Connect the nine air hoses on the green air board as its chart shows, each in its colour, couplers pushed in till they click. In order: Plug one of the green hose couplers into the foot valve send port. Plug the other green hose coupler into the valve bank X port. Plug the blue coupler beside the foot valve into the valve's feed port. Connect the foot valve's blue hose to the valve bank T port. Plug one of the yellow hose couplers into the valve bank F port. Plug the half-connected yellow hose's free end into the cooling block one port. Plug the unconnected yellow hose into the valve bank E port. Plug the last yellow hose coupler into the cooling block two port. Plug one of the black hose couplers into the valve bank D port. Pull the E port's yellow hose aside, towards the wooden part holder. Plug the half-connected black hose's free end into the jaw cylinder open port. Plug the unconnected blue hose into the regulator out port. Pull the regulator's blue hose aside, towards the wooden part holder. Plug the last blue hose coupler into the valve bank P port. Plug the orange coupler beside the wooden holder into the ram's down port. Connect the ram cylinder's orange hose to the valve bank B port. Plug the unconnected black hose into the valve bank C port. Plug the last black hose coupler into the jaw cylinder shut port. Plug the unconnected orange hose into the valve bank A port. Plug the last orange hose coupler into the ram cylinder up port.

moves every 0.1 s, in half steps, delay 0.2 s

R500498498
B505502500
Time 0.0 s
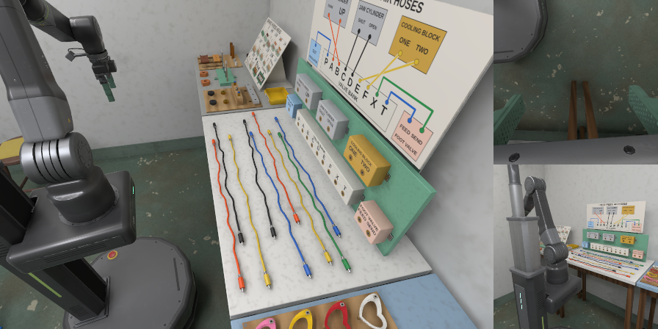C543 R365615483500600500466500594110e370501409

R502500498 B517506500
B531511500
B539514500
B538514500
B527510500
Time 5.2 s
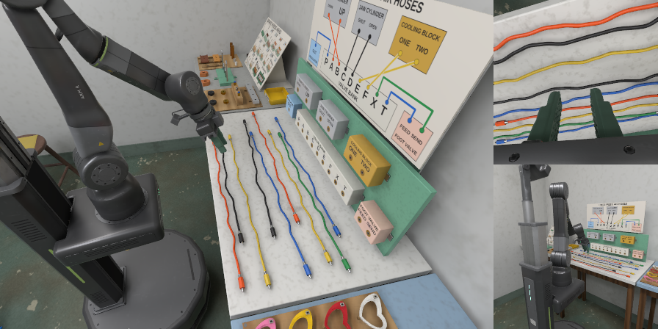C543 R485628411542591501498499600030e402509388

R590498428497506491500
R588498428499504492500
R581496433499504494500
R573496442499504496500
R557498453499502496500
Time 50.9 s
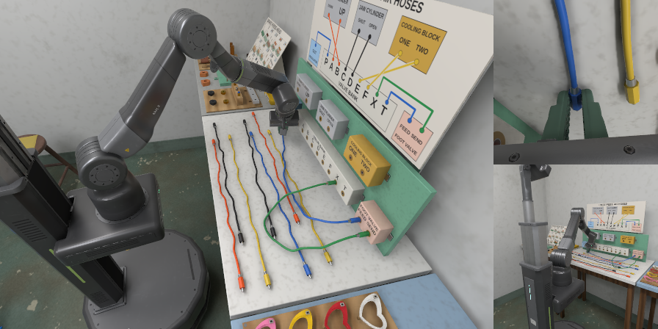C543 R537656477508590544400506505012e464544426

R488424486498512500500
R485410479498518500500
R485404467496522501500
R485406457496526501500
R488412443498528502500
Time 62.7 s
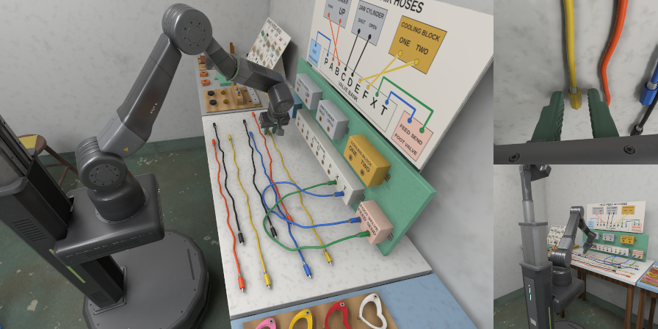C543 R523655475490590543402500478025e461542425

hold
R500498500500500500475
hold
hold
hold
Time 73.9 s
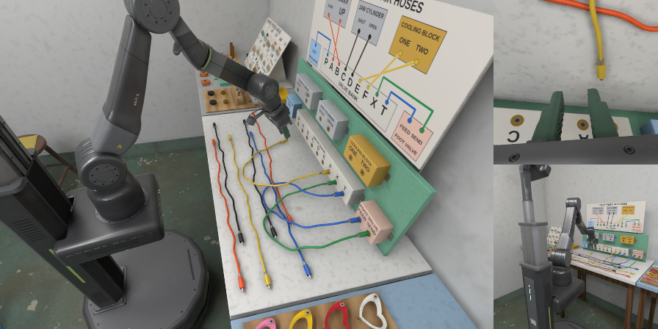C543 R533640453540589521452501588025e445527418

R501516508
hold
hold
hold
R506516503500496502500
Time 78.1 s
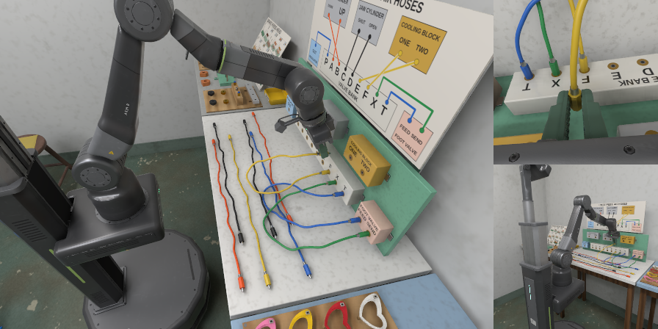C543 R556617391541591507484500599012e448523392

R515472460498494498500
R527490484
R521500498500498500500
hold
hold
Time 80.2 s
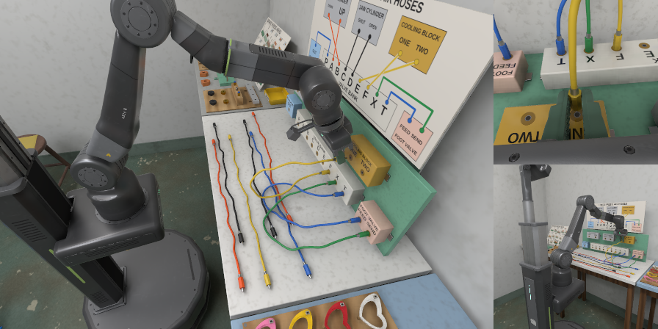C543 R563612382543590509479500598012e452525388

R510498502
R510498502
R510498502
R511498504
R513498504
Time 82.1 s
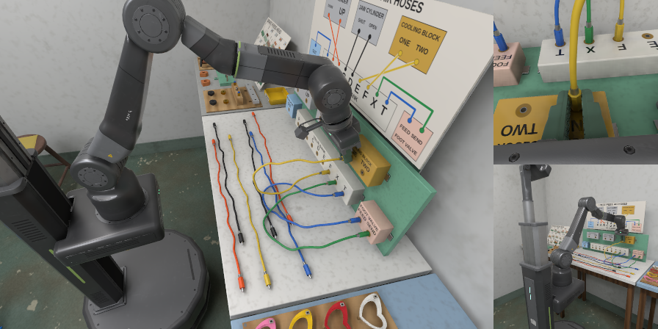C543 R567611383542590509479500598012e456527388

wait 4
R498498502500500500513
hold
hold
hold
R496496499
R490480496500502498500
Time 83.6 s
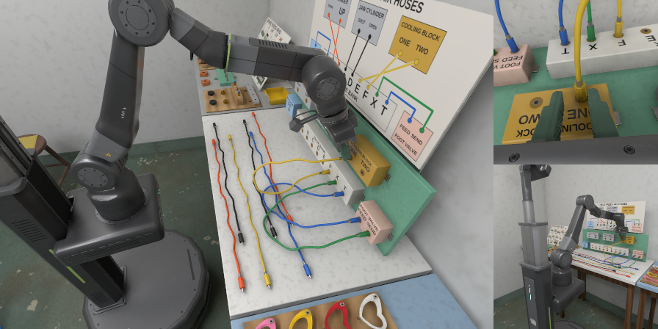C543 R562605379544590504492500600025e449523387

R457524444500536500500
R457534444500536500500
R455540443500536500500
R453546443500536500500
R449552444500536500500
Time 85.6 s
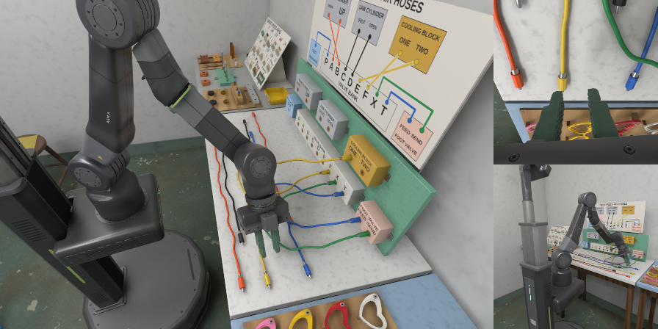C543 R512642327514590459595499530025e447522375

R496514487500508500500
hold
hold
hold
hold
hold
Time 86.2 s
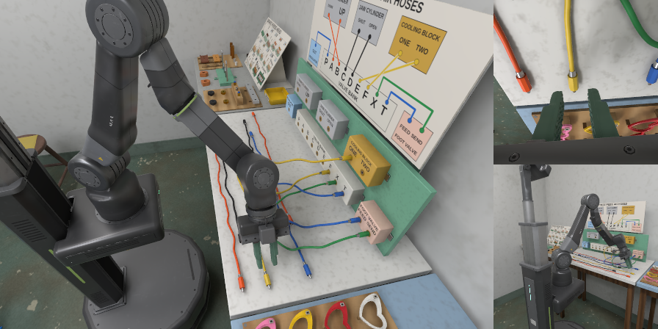C543 R512645324511590458597499523025e450524373

R500498502
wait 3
R497514493500502500500
R497528485500504502500
R499534484502504502500
R500528488
R500522490500502500500
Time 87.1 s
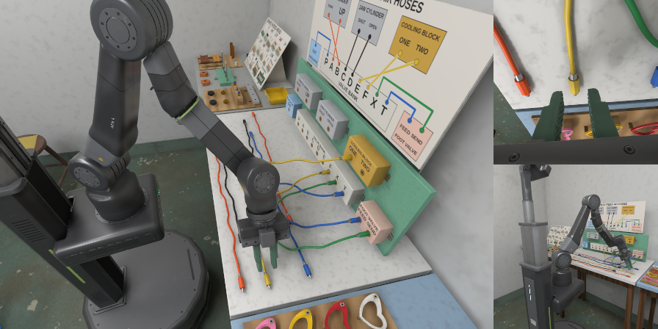C543 R512649322509590458598500521025e454527371

R499516492
R499512494
R499510496
R498508498
R498504498
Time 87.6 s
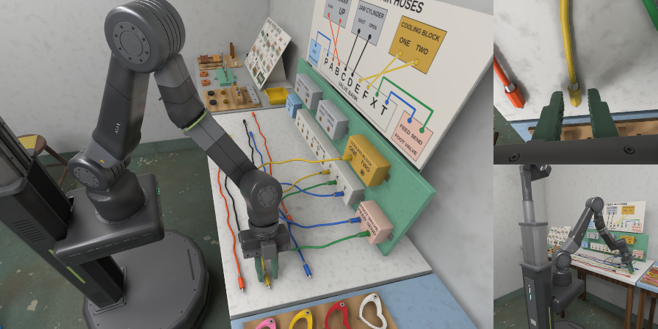C543 R512655319509590458598500520025e457530369

hold
hold
R498498502500500500475
hold
hold
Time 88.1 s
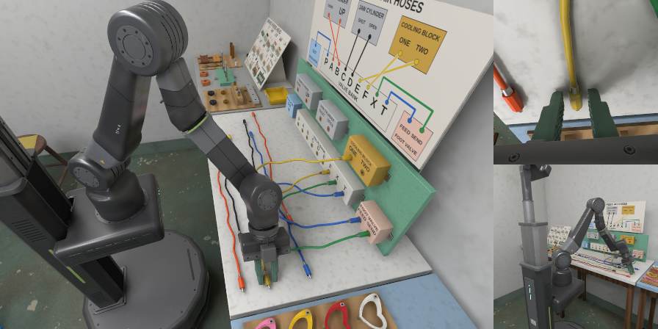C543 R512656319509590458598500520025e458530368

hold
hold
hold
R494478511498498500500
R488458524494496497500
R478442545490494496500
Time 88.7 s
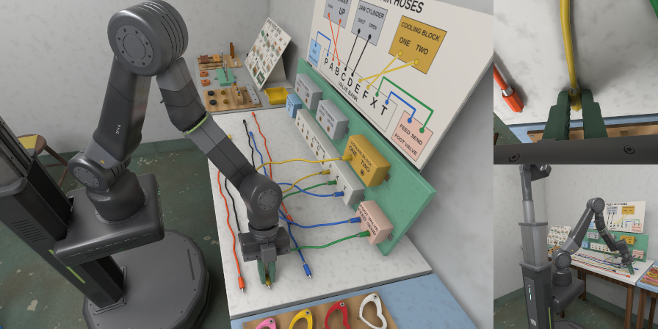C543 R512654319509590458598500521012e457529369

R473438562488490498500
R473436574488486498500
R474436581490484496500
R482432582492478497500
R492432580498472500500
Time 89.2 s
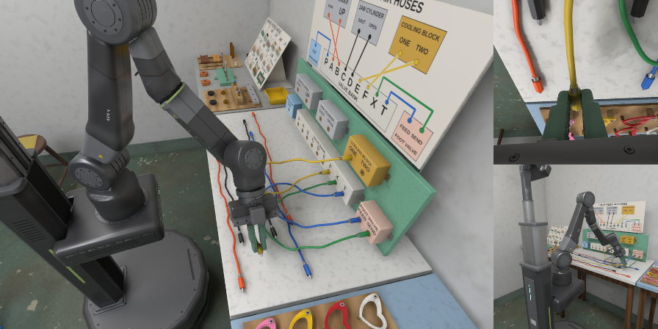C543 R506638336517585450595500531012e440518380

R509434577504468503500
R524436571507466505500
R539440568509466506500
R547446565509466506500
R557448569509464506500
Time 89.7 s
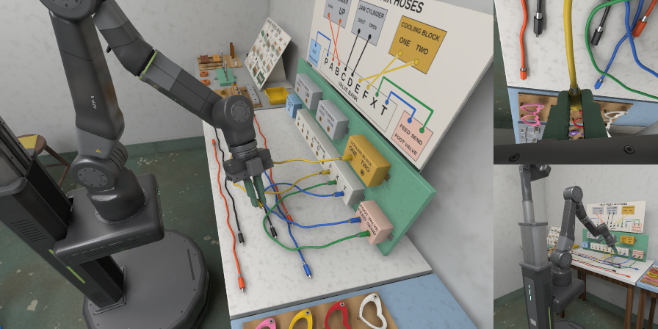C543 R510620356529587459582500557012e422512387

R562452572507464505500
R568460577503466505500
R569468579502466502500
R569480583502466500500
R566494585500464498500
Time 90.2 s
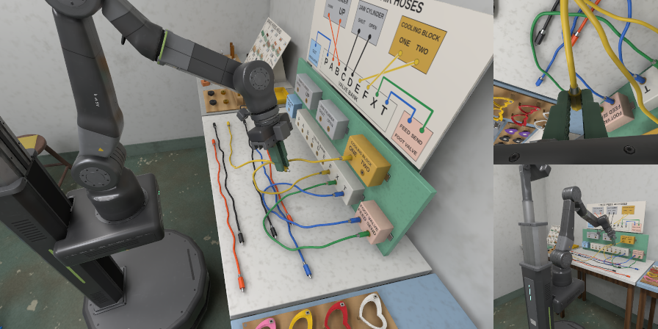C543 R527609376535590473559501581012e425513390

R560512584499464496500
R555526581499464494500
R546542575499462494500
R537552567499462494500
R525560553501464496500
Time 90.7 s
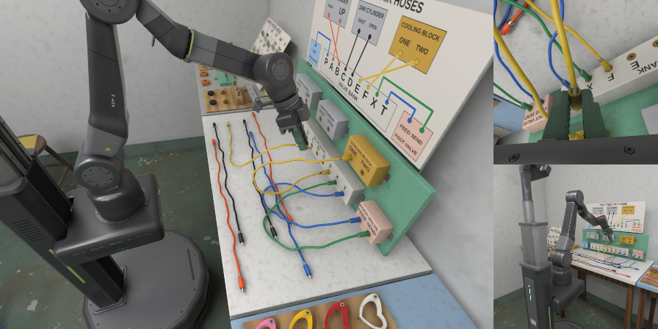C543 R543613398545588486529501596012e437518397

R517566542500464500500
R509570530502462502500
R506570523501464504500
R508566514501468506500
R516560511499472506500
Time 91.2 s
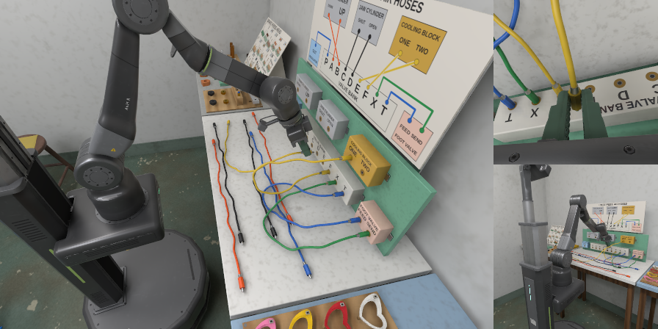C543 R548632410546589502495500600012e448524401

R523546508499480504500
R525528506500490502500
R518510503
R506502501500498500500
hold
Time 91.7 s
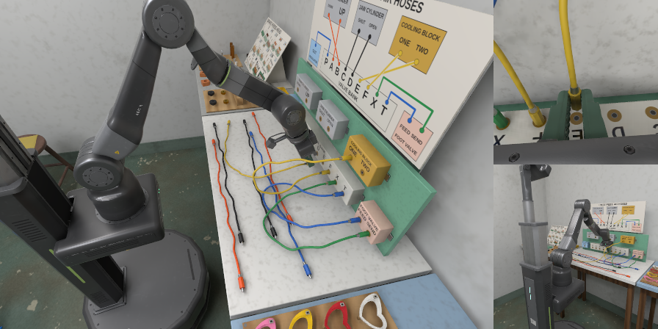C543 R554643412542590509479500598012e458530403

hold
hold
hold
hold
hold
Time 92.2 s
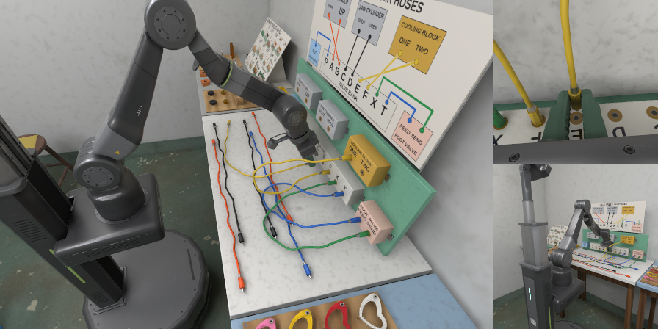C543 R554643412542590509479500598012e458531402

R500498500
R504496499
R508496499
R510498500
R510498500502502502500
R510498500
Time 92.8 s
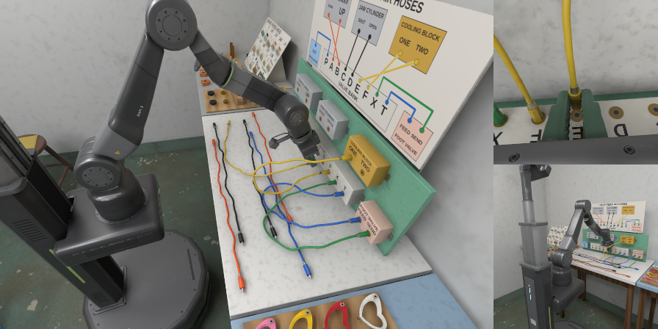C543 R556642412542590509479500598012e459531402

R510498502500500500500
R510498504
R508498503
R508498501
R510498502
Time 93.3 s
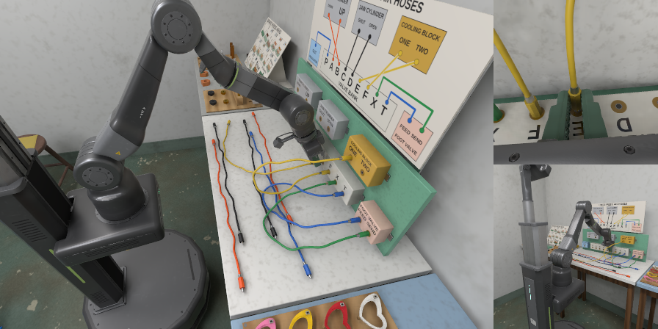C543 R559642412542590509479500598012e461533403

R514498502
R516498503
R518498503
R522498504
R524498504
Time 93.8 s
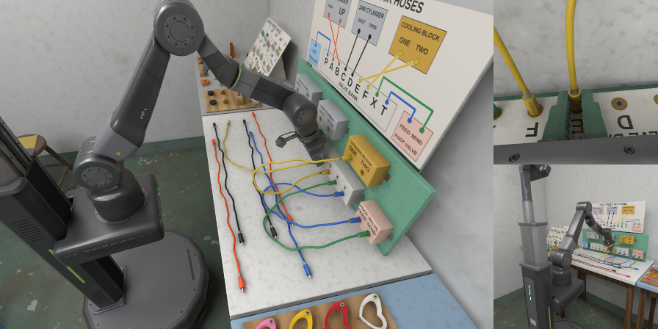C543 R560642413540591509479500598012e462534403

R524498504
R526496505
R500500500500500498500
R498500500501500496500
hold
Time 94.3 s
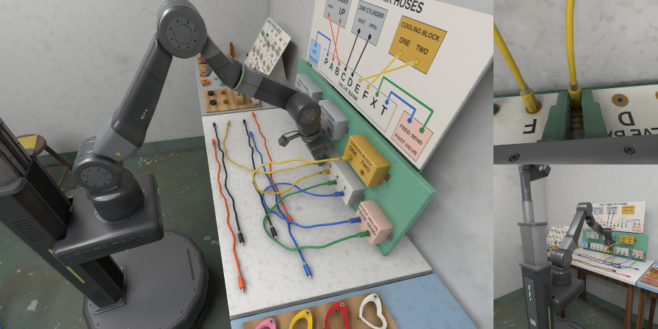C543 R562642413539592509479500598012e463535403

hold
hold
hold
R498498500501500496513
hold
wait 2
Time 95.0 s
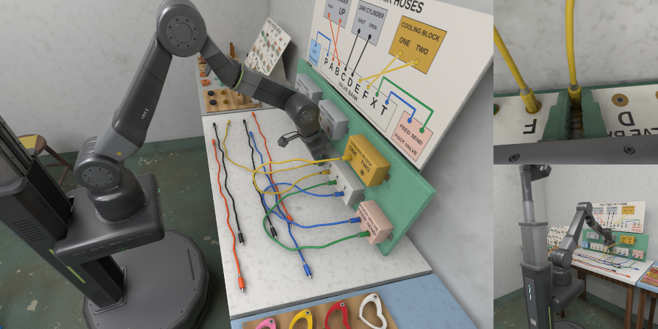C543 R562642413542590509479500598012e463534403

hold
R500498500
R498494500
R488478498500498500500
R473462503500492500500
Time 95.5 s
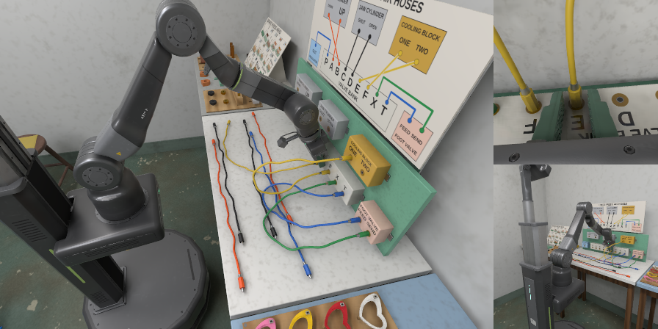C543 R562642413542590509479500598025e462534403

R449458522500482498500
R432468543500474498500
R423486558498472500500
R420504565498472500500
R421514569500472500500
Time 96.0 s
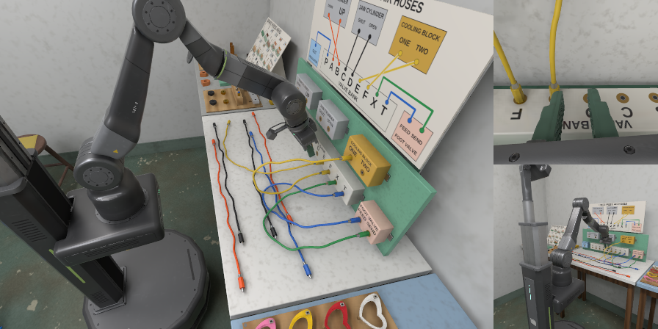C543 R548634421540590516463500593025e450526403

R421514569500470500500
R422512572500470500500
R422508572500470500500
R420504571500468502500
R420500571500466500500
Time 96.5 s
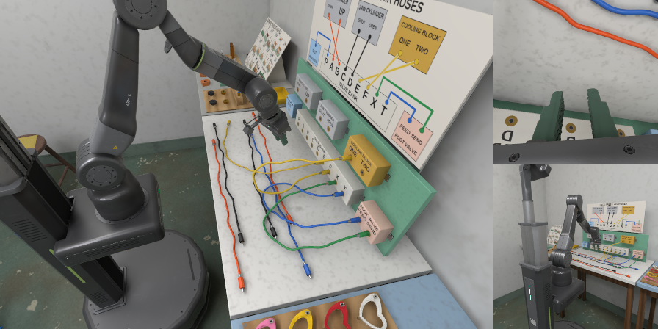C543 R527638440535590526439501579025e440521408

R421496569502464500500
R419496569502464500500
R421494569500464500500
R420496571500464500500
R420498571500464500500
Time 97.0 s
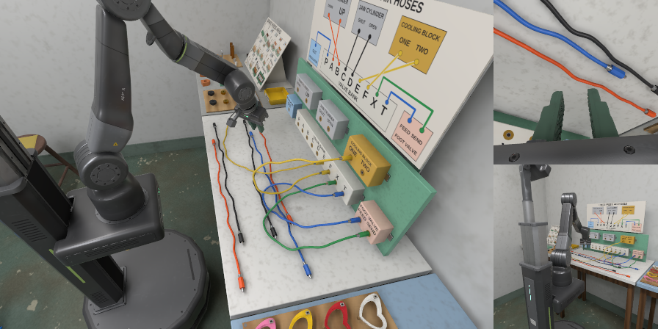C543 R505637459525590535417502555025e431518412

R420502571500466500500
R422506572502466502500
R427512570502466502500
R436520566502468500500
R447526558500472500500
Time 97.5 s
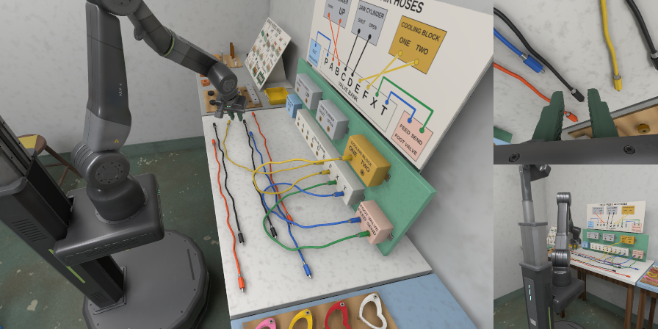C543 R485639479513590542403502526025e425518418

R468530543500480500500
R485526528502488500500
R494516511502494500500
hold
hold
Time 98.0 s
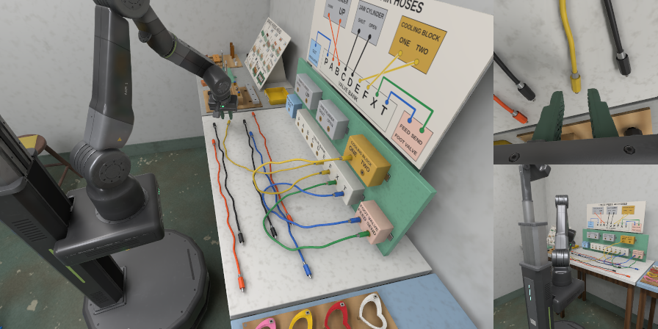C543 R477646490506590543400502509025e426522425

hold
hold
R501498496
hold
R499498496
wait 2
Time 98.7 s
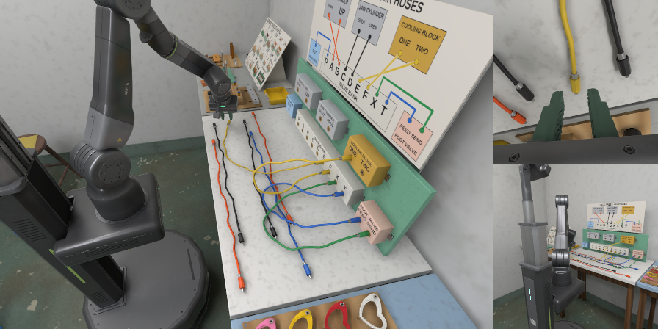C543 R477646489506590544400502509025e426522425

R500500500
R501512506500500502500
R504524513499502504500
R503528515
R502526513
R501520508
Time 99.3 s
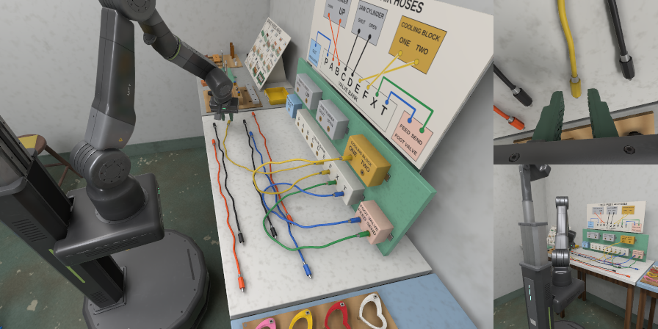C543 R478650492504590543401500510025e429525429

R499516506
R499512506
R499508504
R500506502
R500504502
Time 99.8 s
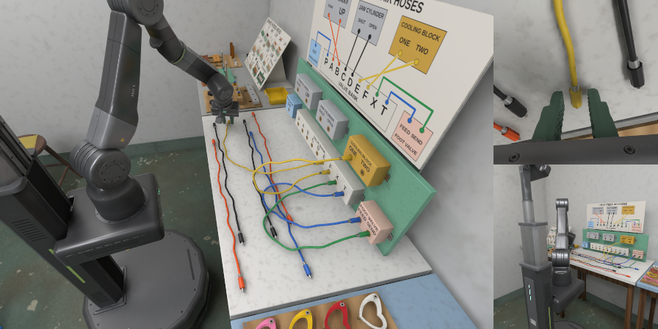C543 R478655494505590543401500510025e431527433

R500502500
hold
hold
R498498498500500500475
hold
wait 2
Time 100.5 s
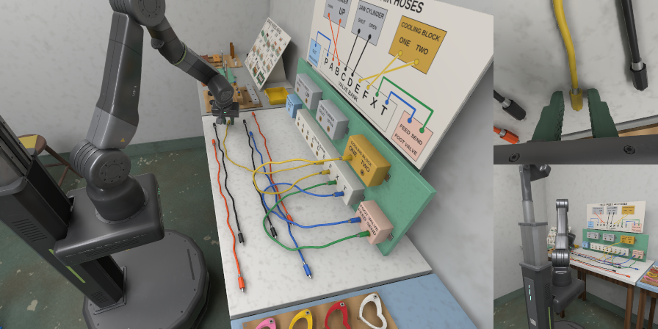C543 R478656494505590543401500510025e432528434

hold
hold
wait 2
R508480491502506500500
R519460483502512500500
R540452468502520500500
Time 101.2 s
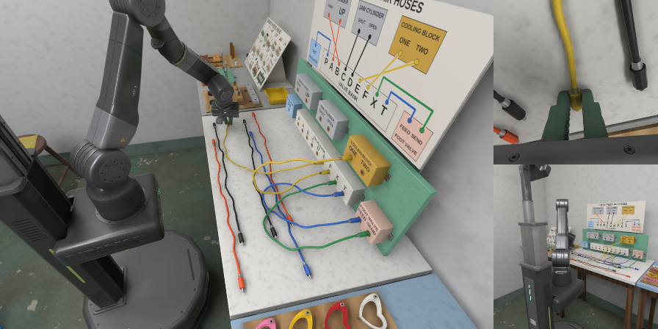C543 R479654494505590543401500512012e431527433

R557452453502530498500
R568454439502536498500
R569456429500536500500
R566458422498534502500
R563456420496534501500
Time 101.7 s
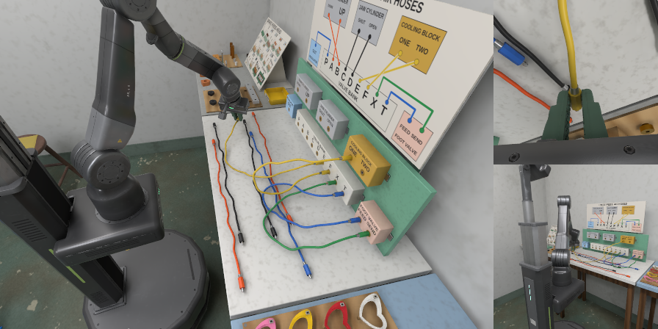C543 R494642481516589542407499538012e430522421

R561454419494534501500
R559456417494532501500
R557456417496530501500
R557454417495530503500
R555454416495528503500
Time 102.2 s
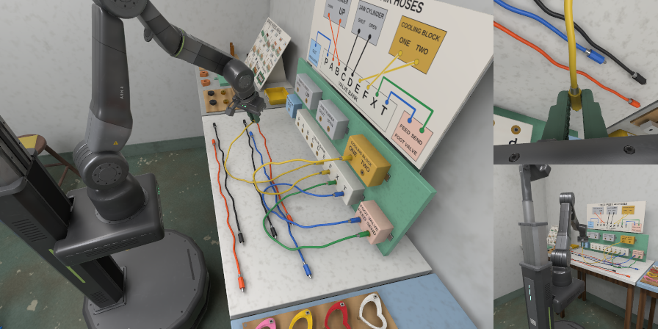C543 R510630459526591532423500564012e430518410

R555454416495528503500
R553454416498528502500
R553452416498528502500
R553452418498528502500
R553452418498528500500
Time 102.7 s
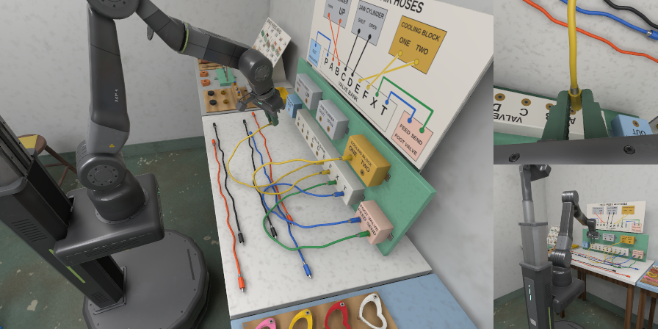C543 R526618436530593522442499582012e431516402

R553454416498528498500
R552456414500528498500
R552460414500526498500
R552464412500522498500
R550474409501518496500
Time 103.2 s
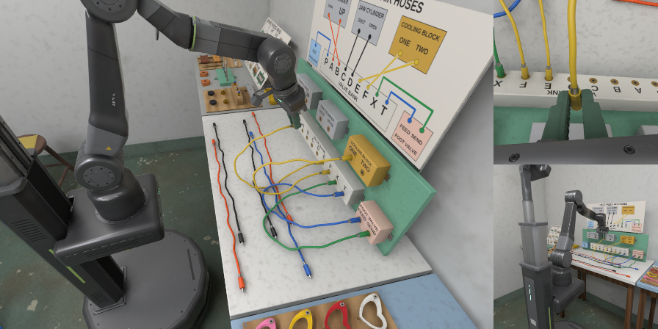C543 R540606414535593514465500594012e434517396

R547486405501514494500
R541502404501508496500
R537514403499504496500
R529522402499502496500
R522522400501502496500
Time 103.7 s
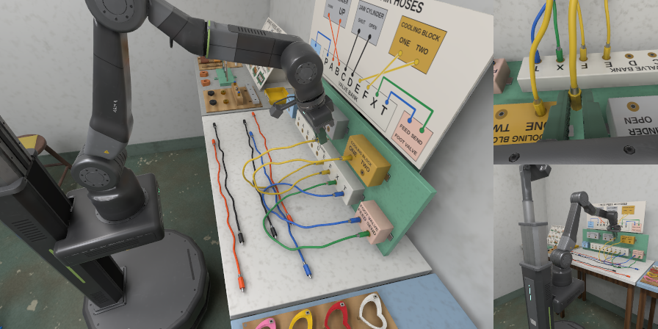C543 R553604388539591510475500597012e443520389

R524520409501504496500
R529520426501506496500
R534518457
R533512484498502500500
R521504498
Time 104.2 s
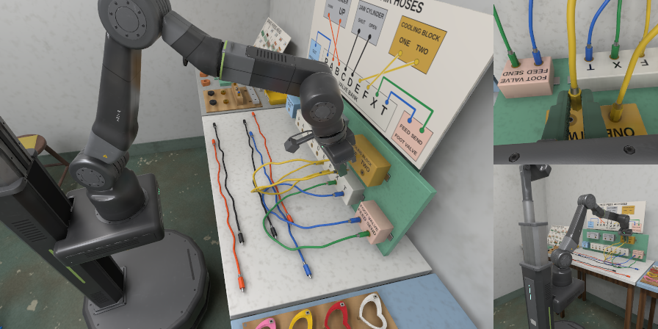C543 R561611367542590510478499598012e452525381

hold
hold
hold
hold
hold
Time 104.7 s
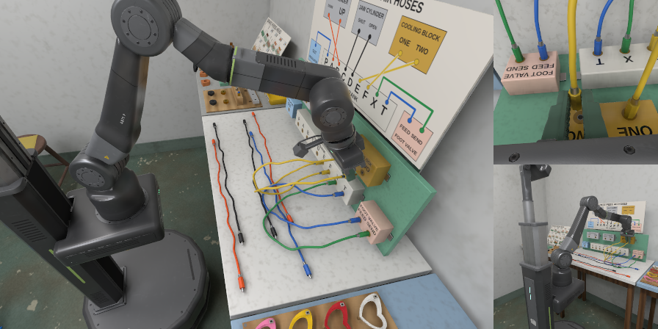C543 R564611366542590509479500598012e454526381

R495498503
hold
hold
R498498502
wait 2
R500498502
R503498505
R507496505
R509496506
